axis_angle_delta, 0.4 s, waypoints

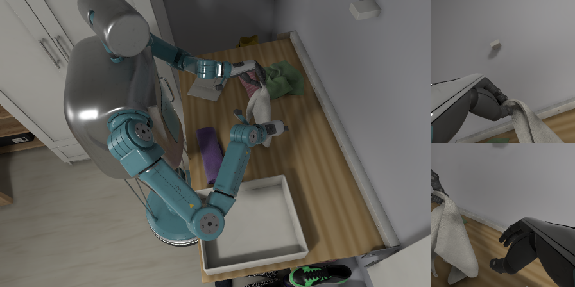R 476 -123 1014, 8 46 -89, 100 -2 8, 40, tips 15 19 124, 21 74 126, 4 75 125. L 495 61 1077, 60 -26 -76, -80 -18 -57, 0, tips 16 -37 125, 23 -51 126, 5 -49 125. Base. Camera 252 -715 1915, 2 55 -84, 98 -19 -11

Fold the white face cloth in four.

right position: -1.5 0.1 -3.4; rotation: 0.73 -0.09 -0.67 15.1; gripper: 4.0; thumb: 0.0 0.0 0.0; index: 0.0 0.0 0.0; middle: 0.0 0.1 0.0
left position: 0.6 0.2 2.6; rotation: 0.72 -0.60 -0.34 9.1; thumb: 0.1 -2.8 -1.2; index: -0.4 1.8 -0.8; middle: 0.0 0.7 -0.4
base: 0.0 0.0 0.0
